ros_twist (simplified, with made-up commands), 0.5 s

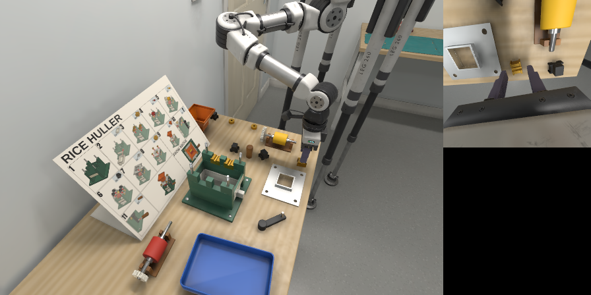R 541 230 50, 0 0 -100, -82 -58 0, 42. Base. Camera 1088 495 614, -43 -58 -69, -79 62 -2

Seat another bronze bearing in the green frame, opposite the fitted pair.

twist: {linear: {x: 0.000, y: 0.002, z: -0.033}, angular: {x: 0.00, y: 0.00, z: 0.00}}
gripper: {position: 0.042}
cmd_vel: {linear: {x: 0.000, y: 0.000}, angular: {z: 0.000}}
